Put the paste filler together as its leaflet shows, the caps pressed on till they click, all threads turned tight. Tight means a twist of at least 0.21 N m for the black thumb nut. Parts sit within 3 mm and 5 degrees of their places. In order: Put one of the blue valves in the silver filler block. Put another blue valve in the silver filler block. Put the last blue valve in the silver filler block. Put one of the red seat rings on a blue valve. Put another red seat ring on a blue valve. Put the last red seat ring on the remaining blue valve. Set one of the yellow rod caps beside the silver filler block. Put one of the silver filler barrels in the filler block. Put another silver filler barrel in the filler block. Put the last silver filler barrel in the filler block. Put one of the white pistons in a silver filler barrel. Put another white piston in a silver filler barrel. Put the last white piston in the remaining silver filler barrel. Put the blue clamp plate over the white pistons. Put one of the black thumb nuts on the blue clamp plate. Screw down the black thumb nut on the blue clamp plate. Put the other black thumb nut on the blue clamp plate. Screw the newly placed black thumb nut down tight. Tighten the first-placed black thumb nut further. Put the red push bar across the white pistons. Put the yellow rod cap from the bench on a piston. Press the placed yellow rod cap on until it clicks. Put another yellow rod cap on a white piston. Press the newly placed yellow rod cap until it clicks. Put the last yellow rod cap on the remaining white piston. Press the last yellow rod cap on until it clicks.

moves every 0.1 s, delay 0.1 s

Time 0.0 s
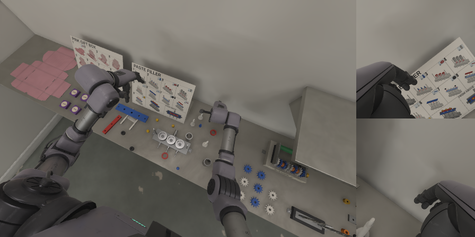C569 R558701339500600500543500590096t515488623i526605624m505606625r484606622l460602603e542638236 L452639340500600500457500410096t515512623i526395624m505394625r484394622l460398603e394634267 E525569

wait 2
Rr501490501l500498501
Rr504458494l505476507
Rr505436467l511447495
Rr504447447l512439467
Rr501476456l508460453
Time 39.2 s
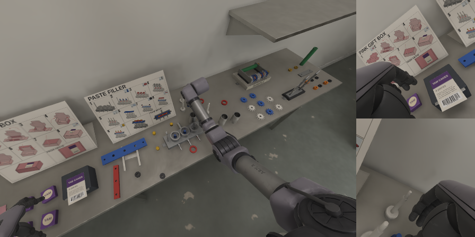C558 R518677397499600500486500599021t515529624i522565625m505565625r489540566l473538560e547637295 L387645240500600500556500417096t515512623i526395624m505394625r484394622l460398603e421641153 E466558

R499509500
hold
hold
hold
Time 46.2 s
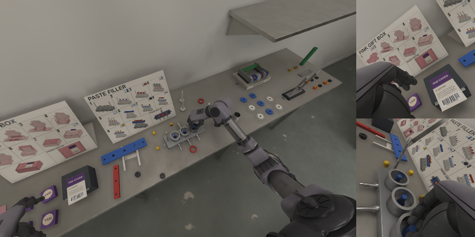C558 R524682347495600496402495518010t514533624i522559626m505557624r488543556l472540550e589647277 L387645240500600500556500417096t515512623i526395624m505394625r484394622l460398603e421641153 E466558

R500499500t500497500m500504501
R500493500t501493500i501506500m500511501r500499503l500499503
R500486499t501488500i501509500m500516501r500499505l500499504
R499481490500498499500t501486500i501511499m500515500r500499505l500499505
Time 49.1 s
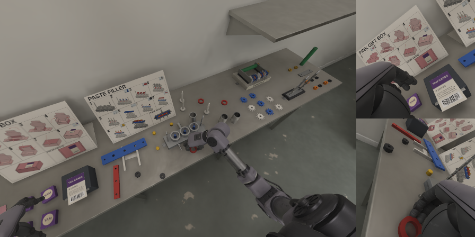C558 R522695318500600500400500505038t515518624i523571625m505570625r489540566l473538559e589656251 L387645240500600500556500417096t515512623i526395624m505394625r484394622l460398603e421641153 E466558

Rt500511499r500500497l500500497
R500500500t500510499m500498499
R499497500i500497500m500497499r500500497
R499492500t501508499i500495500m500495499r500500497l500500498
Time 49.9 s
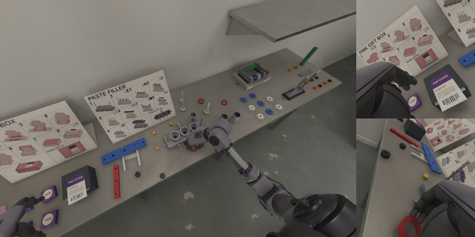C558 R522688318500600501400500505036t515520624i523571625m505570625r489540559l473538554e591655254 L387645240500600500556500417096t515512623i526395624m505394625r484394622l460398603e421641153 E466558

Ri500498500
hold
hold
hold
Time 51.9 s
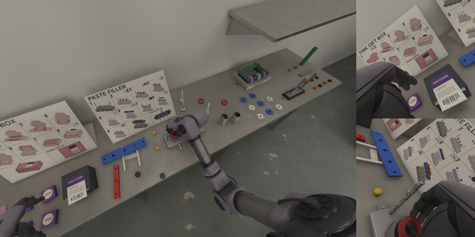C558 R496678333502600500409502542036t515520624i523571625m505571625r488542556l472540552e549657257 L387645240500600500556500417096t515512623i526395624m505394625r484394622l460398603e421641153 E466558

hold
R500503500
R500505500
R500505500500500499500
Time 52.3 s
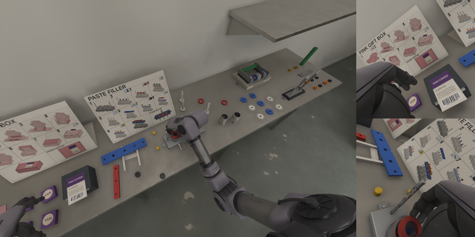C558 R496679333502600500409502542036t515520624i523571625m505571625r488542556l472540552e549657256 L387645240500600500556500417096t515512623i526395624m505394625r484394622l460398603e421641153 E466558

R500504500
R500503500
hold
hold
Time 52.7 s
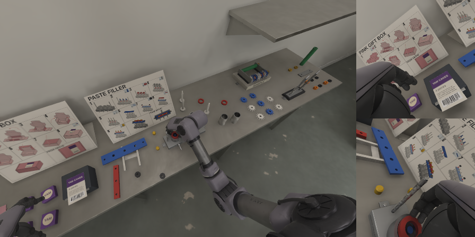C558 R496680333502600500409502542036t515520624i523572625m505571625r488542556l472540552e549657256 L387645240500600500556500417096t515512623i526395624m505394625r484394622l460398603e421641153 E466558

R500501500t501505499i500497500m500498500
Rt500502500i500499500m500499500
Rt500499500i500501500m500501500
hold
Ri500502500m500501500
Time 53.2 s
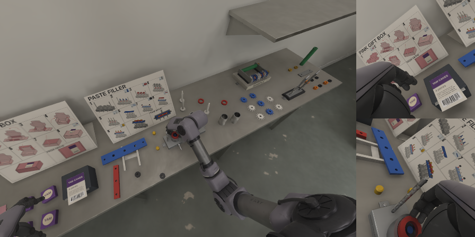C558 R496680333502600500409502542038t515519624i523572625m505571625r488542556l472540552e549658256 L387645240500600500556500417096t515512623i526395624m505394625r484394622l460398603e421641153 E466558

Rt500499500i500502500m500502500
Rt500497500i500505500m500504500
Rt500496500i501506500m500505500
Rt500498500
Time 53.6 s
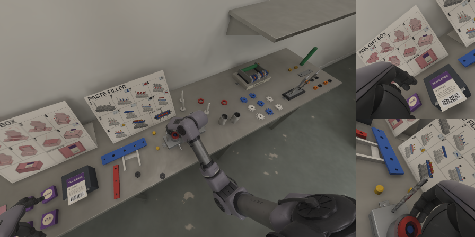C558 R496680333503600500409502542042t515517624i523574625m505573625r488542556l472540552e549657256 L387645240500600500556500417096t515512623i526395624m505394625r484394622l460398603e421641153 E466558

Ri500501500m500504500
R500499500t500499500i500500501m500505500
R501491501500501500500i500501501m500507501r500498504l500498504
R503484505500502500500i500502500m500504501r500498506l500499504
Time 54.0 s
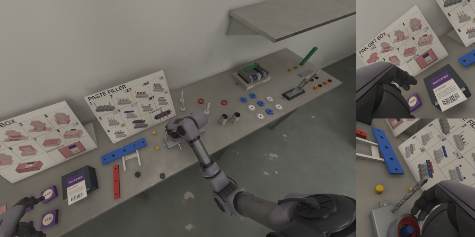C558 R496680333503600500409502542048t515515624i523577625m505578625r488542556l472540552e548657256 L387645240500600500556500417096t515512623i526395624m505394625r484394622l460398603e421641153 E466558

R510484517500506500500m500500501r500498507l500499505
R518489531500510500500m500498500r500499506l500499504
R526493544500514501500l500499504
R532496552500516501500
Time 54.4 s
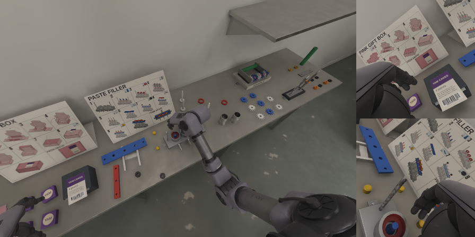C558 R502674342502600500414502551050t515515624i523579625m505580626r489540564l473538558e555655266 L387645240500600500556500417096t515512623i526395624m505394625r484394622l460398603e421641153 E466558

R535497558501518500500
R535499558501519500500
R534502557501519501500
R534504557501519501500
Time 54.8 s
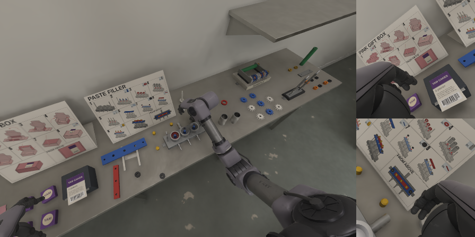C558 R516673366502600499431501572050t515514624i523579625m505579625r489540565l473538559e565649282 L387645240500600500556500417096t515512623i526395624m505394625r484394622l460398603e420641153 E466558

R536506559501519500500
R534507557501519500500
R532510552501517500500
R529514548501516500500
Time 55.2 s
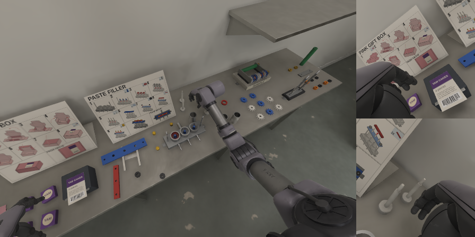C558 R530676390500600499453501588050t515514624i523579625m505579625r489540565l473538560e566639295 L387645240500600500556500417096t515512623i526395624m505394625r484394622l460398603e421641153 E466558

R524516539501513500500
R517518530501510500500
R511519519501506499500
R505517510501503499500
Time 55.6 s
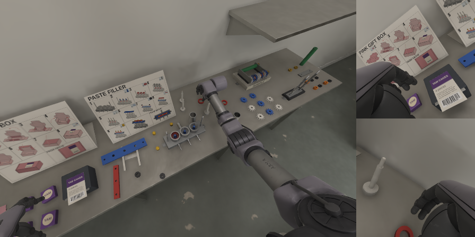C558 R541683406499600499469501595050t515514624i523579625m505579625r489540565l473538560e561630304 L387645240500600500556500417096t515512623i526395624m505394625r484394622l460398603e421641153 E466558

R500511503
hold
hold
hold
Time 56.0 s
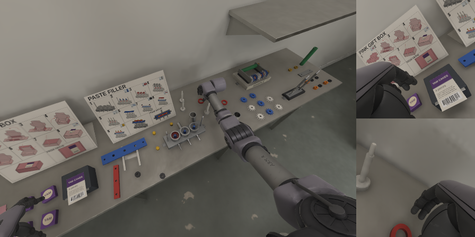C558 R541686407500600500470500595050t515514624i523579625m505579625r489540565l473538560e560629304 L387645240500600500556500417096t515512623i526395624m505394625r484394622l460398603e421641153 E466558

R500509500
R500517500
R500519500
R500517500501501500500t500502500i500499500m500498500
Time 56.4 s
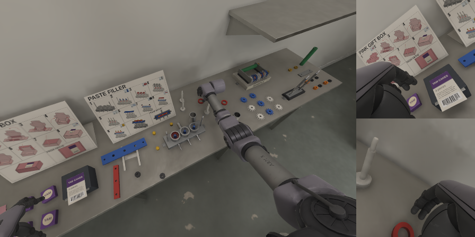C558 R541690407500600500470500595050t515514624i523579625m505579625r489540565l473538560e558628305 L387645240500600500556500417096t515512623i526395624m505394625r484394622l460398603e421641153 E466558

R500513500t500505500i500495500m500495500
R500510500m500495500
Rt500505500i500495500m500495500
Rt500504500i500496500m500495500
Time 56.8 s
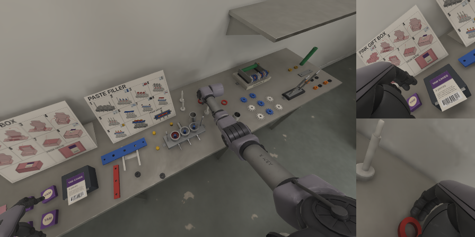C558 R541695407500600500471500596041t515519624i523574625m505574625r489540565l473538560e556627306 L387645240500600500556500417096t515512623i526395624m505394625r484394622l460398603e421641153 E466558

Rt500504500i500496500m500495500
R500501499t500499500i500496500m500499500
Rt500503499i500499500m500499499
Rt501508499i500499500m500497499r500501498l500500498
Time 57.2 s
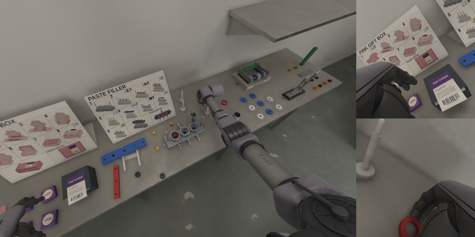C558 R541695407500600501471499596038t515519624i523572625m505572625r489540565l473538559e556627306 L387645240500600500556500417096t515512623i526395624m505394625r484394622l460398603e421641153 E466558

Rt501511498r500500497
R500500500t501509499i500498500m500496499l500500497
R500497500i500496499m500495499r500500497
R500492500r500500497l500500498
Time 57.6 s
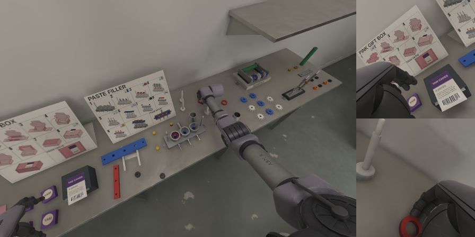C558 R541695407500600500471500596036t515521624i523572625m505572625r489540562l473538556e556628306 L387645240500600500556500417096t515512623i526395624m505394625r484394622l460398603e421641153 E466558

R500484500l500500498
R500478501r500500497l500500498
R500485500t500509499l500500498
R500494500r500501498l500501498
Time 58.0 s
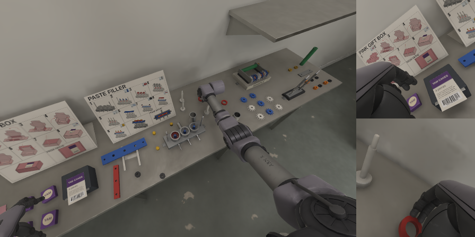C558 R541688407500600501471499596036t515521624i523572625m505572625r489540559l473538554e559630304 L387645240500600500556500417096t515512623i526395624m505394625r484394622l460398603e421641153 E466558

Rr500501498l500501498
Rt501509498l500501498
R500498500
R499492498r500501499l500501499
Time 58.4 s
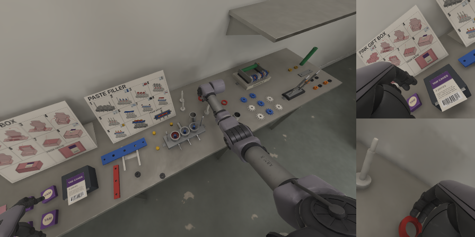C558 R541688407500600500471500596036t515521624i523572625m505572626r488541557l472539552e559630304 L387645240500600500556500417096t515512623i526395624m505394625r484394622l460398603e421641153 E466558

R497485494500499500500
R493481485
R488478474499498500500
R483479462499497499500
